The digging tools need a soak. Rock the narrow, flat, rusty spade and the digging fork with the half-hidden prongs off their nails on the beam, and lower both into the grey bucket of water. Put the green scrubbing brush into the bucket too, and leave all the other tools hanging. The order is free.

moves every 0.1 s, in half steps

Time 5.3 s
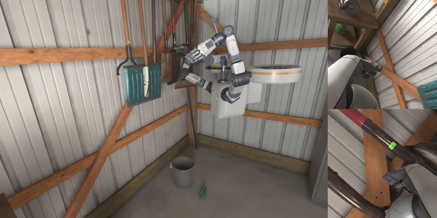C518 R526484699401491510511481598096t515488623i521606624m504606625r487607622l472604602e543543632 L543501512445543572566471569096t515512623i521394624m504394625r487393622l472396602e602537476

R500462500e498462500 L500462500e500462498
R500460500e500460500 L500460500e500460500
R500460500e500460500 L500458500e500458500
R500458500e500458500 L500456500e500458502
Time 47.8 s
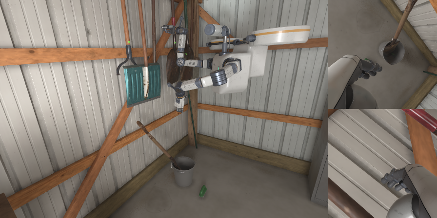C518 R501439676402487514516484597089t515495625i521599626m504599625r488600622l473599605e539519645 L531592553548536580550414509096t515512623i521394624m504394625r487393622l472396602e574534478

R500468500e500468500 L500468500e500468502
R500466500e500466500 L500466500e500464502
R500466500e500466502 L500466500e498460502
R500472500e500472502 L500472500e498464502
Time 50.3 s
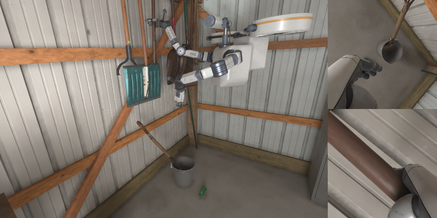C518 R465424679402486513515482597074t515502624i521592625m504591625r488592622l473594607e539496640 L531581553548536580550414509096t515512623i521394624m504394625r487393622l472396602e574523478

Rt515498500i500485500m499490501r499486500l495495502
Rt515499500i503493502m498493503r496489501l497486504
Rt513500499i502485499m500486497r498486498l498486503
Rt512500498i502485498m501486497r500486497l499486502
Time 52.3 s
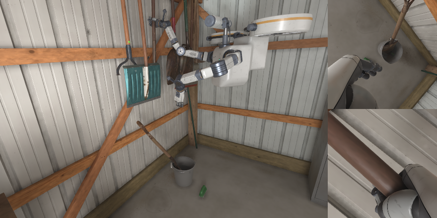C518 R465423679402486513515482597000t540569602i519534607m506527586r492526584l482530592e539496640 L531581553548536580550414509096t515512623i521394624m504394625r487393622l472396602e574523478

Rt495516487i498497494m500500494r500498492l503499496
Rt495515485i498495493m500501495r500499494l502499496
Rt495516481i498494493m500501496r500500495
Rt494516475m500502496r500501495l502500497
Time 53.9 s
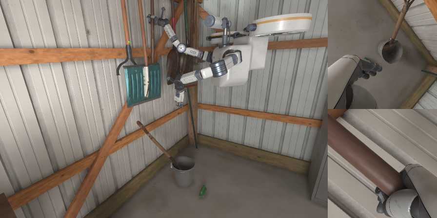C518 R462416678403481514518479596000t535575591i519534604m506531575r492526573l483528585e540489638 L530581554548536580550414509096t515512623i521394624m504394625r487393622l472396602e574523478

R525468485506508503500
R527476487506510503500
R523480488506510503500
R515486490
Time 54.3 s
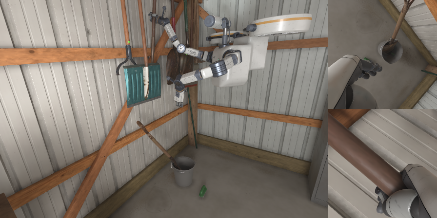C518 R467413676405475520526477594000t535575591i519534604m506531575r492526573l483528585e540490637 L530581554548536580550414509096t515512623i521394624m504394625r487393622l472396602e574523478

Rt498514476m500502496r500502496l501500499
hold
R506492497502500496500m500502496r499502496
Rt497514477m500502496r499502496
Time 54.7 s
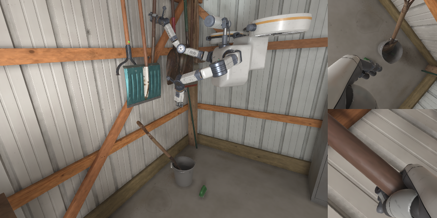C518 R467413676405476520526477594000t536575590i519534604m506532573r491528569l482527585e540490637 L530582554548536580550414509096t515512623i521394624m504394625r487393622l472396602e574523478

R506490495502500496500r499502496l501500499
Rt497514478m500502497r499502496
hold
hold
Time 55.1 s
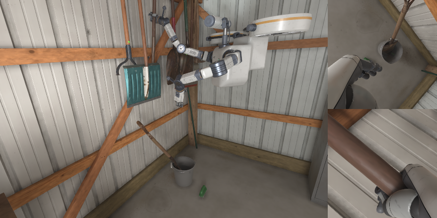C518 R467413676405476520526476594000t536575591i519535604m506533572r491529568l482527584e540490637 L530582554548536580550414509096t515512623i521394624m504394625r487393622l472396602e574523478

Rt498514477
R508490495
R511488493
R511488493
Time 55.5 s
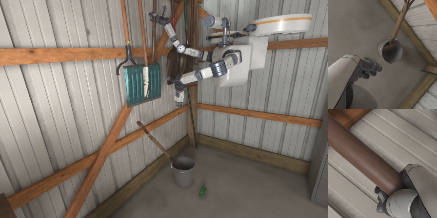C518 R467413676405476520526476594000t536575590i519535605m506533572r491529568l482527584e540490637 L530582554548536580550414509096t515512623i521394624m504394625r487393622l472396602e574523478

hold
Rt498514478
hold
hold
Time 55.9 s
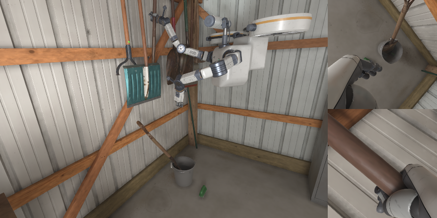C518 R467413676405476520526476594000t536575590i519535605m506533572r491529568l482527584e540490637 L530582554548536580550414509096t515512623i521394624m504394625r487393622l472396602e574523478

R512494501502508498500
R519498506500518500500
R522504514496526502500
R524506518496530502500
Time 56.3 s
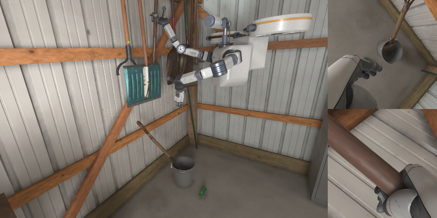C518 R471415679410474535540479589000t536575590i519535605m506533572r491529568l482527584e539491636 L530582554548536580550414509096t515512623i521394624m504394625r487393622l472396602e574523478

R526508519496530502500
R530506519496528502500
R534504521496526500500
R536502520496524498500
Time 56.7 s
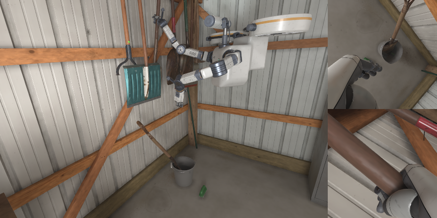C518 R477417685420473553558483580000t536575590i519535605m506533572r491529568l482527584e539491637 L530582554548536580550414509096t515512623i521394624m504394625r487393622l472396602e574523478

R536502522496520498500
R538502522496518496500
R540502520496516496500
R540500516497514494500
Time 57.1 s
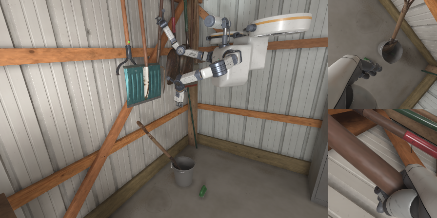C518 R485420691427474564568484572000t536575590i519535605m506533572r491529568l482527584e539493639 L530582554548536580550414509096t515512623i521394624m504394625r487393622l472396602e574523478

R542500516497510494500e504508520
R546498513497506492500e504510522
R547496511497504490500e504512518
R547496507499502490500
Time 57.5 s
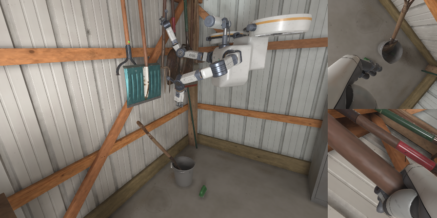C518 R494421694429478567571482569000t536575590i519535605m506533572r491529568l482527584e539498644 L530581554548536580550414509096t515512623i521394624m504394625r487393622l472396602e574523478

R547496507499500490500
R545496507497500490500
R545496507497500490500
R545498503497496490500
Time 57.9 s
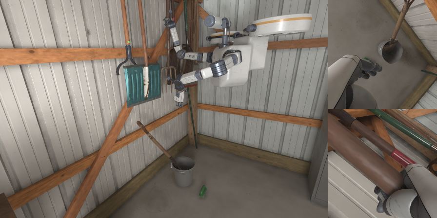C518 R503422697427482566569478569000t536575590i519535605m506533572r491529568l482527584e540502648 L530582554548536580550414509096t515512623i521394624m504394625r487393622l472396602e574523478

R544500496497490490500
R537502486495484490500
R530510477493478491500
R525522471493470491500t499515477
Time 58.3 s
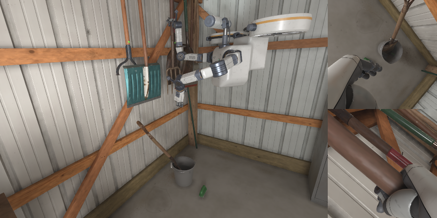C518 R510426694418486556557477579000t536575590i519535605m506533572r491529568l482528584e540506649 L531581554548536580550414509096t515512623i521394624m504394625r487393622l472396602e574523478

R515542472493468491500e501534506
R510552479493470493500e501538508
R505534487495482494500e502524502
R503506494e500500500
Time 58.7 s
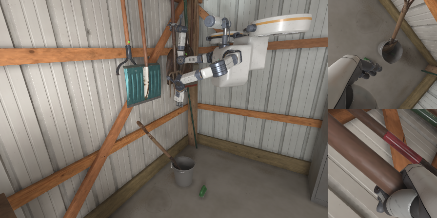C518 R511435690409488541542479588000t536575589i519535605m506533572r491529568l482528584e541515651 L530581554548536580550414509096t515512623i521394624m504394625r487393622l472396602e574523478

hold
hold
R497536494497488494500
R495582492495474494500
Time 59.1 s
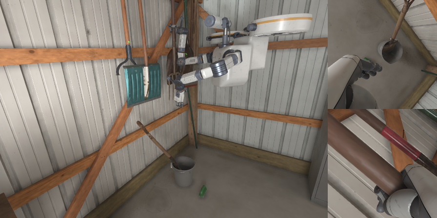C518 R510442689407488535537480591000t536575589i519535605m506533572r491529568l481528585e541519651 L531581554548536580550414509096t515512623i521394624m504394625r487393622l472396602e574523478

R491600495495470494500
R491600495495472494500t499515476e528598497
R493598491498472496500e537600492
R495596490498472496500e543596484
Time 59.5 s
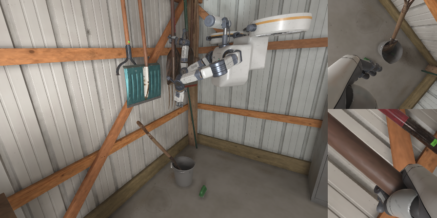C518 R508466687402487514516482597000t537575589i519535605m506533572r491529568l481528585e548542649 L530581554548536580550414509096t515512623i521394624m504394625r487393622l472396602e574523478

R493598491497470494500e550592477
R493598491497470494500e558586474
R491596491498472496500e564578475
R493594491498472496500e572570481
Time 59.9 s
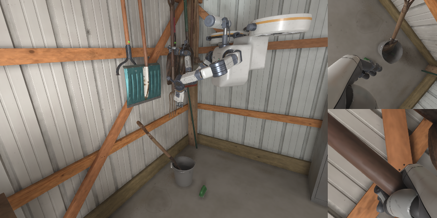C518 R505490685401487493495485599000t537575589i519535605m505533572r491529568l481528585e562563641 L530582554548536580550414509096t515512623i521394624m504394625r487393622l472396602e573523478

R497590490498470496500e581562486
R505586491500468496500e588550493
R521576492500466496500e597542508
R543560490500466496500e607530523
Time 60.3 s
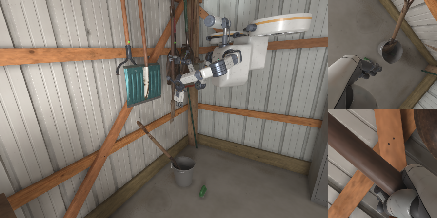C518 R508511683406485470473486595000t537575589i519535605m505533572r491529568l481528585e582574638 L530582554548536580550414509096t515512623i521394624m504394625r487393622l472396602e574523478

R567548487500464496500e615520528
R581536486500462496500e607508525
R589528485502460496500e590500517
R593526484502460498500e571496509
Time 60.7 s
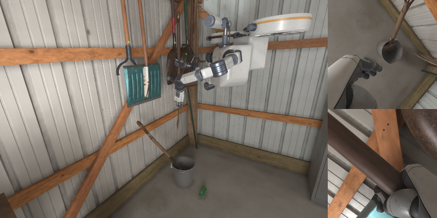C518 R527521680417483447449486585000t537575589i519535605m505533572r491529568l481528585e604577640 L531581554548536580550414509096t515512623i521394624m504394625r487393622l472396602e574523478

R595524486502460498500e557494506
R595526486504460498500e547492509
R593524484504460500500e542490514
R585522483504462500500e538490516
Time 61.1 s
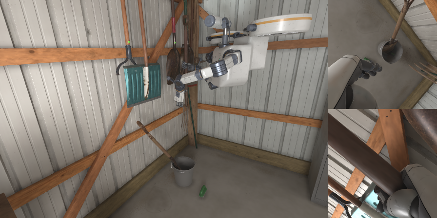C518 R548528677435481427428485568000t537575589i519536605m505533572r491529568l481528585e614576640 L531582554548536580550414509096t515512623i521394624m504394625r487393622l472396602e574523478

R573518485504466498500e532488519
R557514488504472498500e524488518
R531504491504482498500e514492515
R512494495e505496510
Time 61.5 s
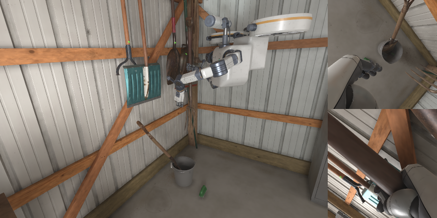C518 R558532676446481418419485557000t537575589i519536605m505533572r491529568l481528585e619574642 L531581554548536580550414509096t515512623i521394624m504394625r487393622l472396602e574523478

Re503498508
Re503498506
R500492496504498500500
R502492496506498499500
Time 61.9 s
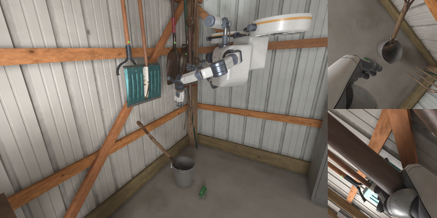C518 R558532676447481417418485556000t537575589i519536605m505533572r491529568l481528585e619574642 L531581554548536580550414509096t515512623i521394624m504394625r487393622l472396602e574523478

hold
R502496496 L500504498
R502504496e506510503 L500510498e498510500
R502512496e506520503 L502518498e500520500
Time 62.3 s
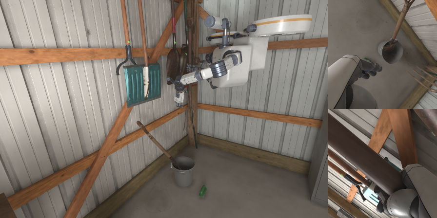C518 R558534675448481417418484555000t537575589i519536605m505533572r491529568l481528585e619575642 L530583554548536580550414509096t515512623i521394624m504394625r487393622l472396602e573524478

R502518496e504526504 L502524498e500528500
R502524498e504530504 L502532498e500534500
R500530498e504536504 L502538498e500538500
R500538498e504540502 L502544498e498542502
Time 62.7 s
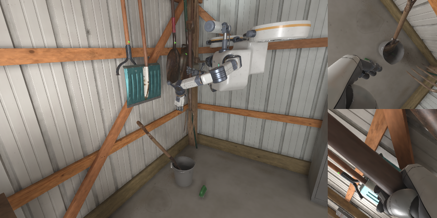C518 R558542675448481417418484555000t537575589i519536605m505533572r491529568l481528585e619582642 L531591554548536580550414509096t515512623i521394624m504394625r487393622l472396602e573531478

R502544496e504540500 L500550498e498546502
R502538496e504538500 L500546498e498544502
R502530496e504536504 L502538498e500538500
R502528498e504536504 L502536498e500536500
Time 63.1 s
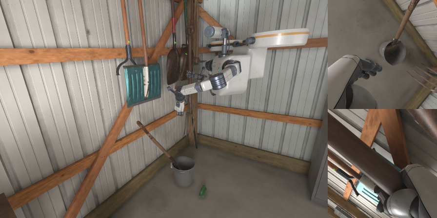C518 R558551675448481417418484555000t537575589i519536605m505533572r491529568l481528585e619591642 L531601554548536580550414509096t515512623i521394624m504394625r487393622l472396602e573541478

R502530498e504536504 L502538498e500538500
R502528498e504536504 L502536498e500538500
R502530496506500497500e504536504 L502538498e500538500
R502530496e504538504 L502538498e500538500
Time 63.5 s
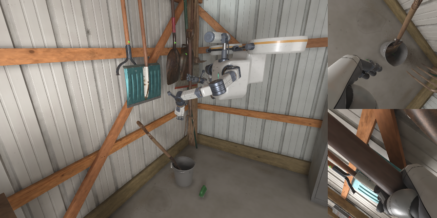C518 R558560675447481417418484555000t537575589i519536605m505533572r491529568l481528585e619599642 L531610554548536580550414509096t515512623i521394624m504394625r487393622l472396602e573549478

R500534496e504538504 L500540498e498540500
R500532498e504538504 L500540498e500540500
R502530498e504536504 L502536498e500538500
R502530498e504538504 L502536498e500538500
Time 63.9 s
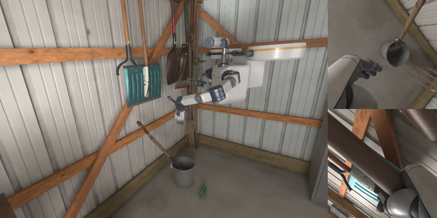C518 R558569675447481417418484556000t537575589i519536605m505533572r491529568l481528585e619608642 L531618554548536580550414509096t515512623i521394624m504394625r487393622l472396602e573558478

R502534496e504538502 L502540498e500540500
R502528496e504536504 L502538498e500538500
R502528498e505536506 L500536498e500536500
R502532498e504538504 L500538498e498538500
